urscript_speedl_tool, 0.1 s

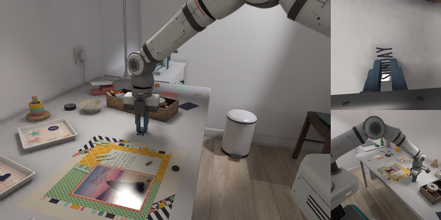R -65 352 656, 0 100 0, 99 0 -12, 14. Camera 1106, 2 39 92, 100 -4 0

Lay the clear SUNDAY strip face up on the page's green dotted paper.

speedl(in_tool([-0.029, 0.091, 0.000, -0.07, -0.01, -0.77]), a=5)
rq_move(223)
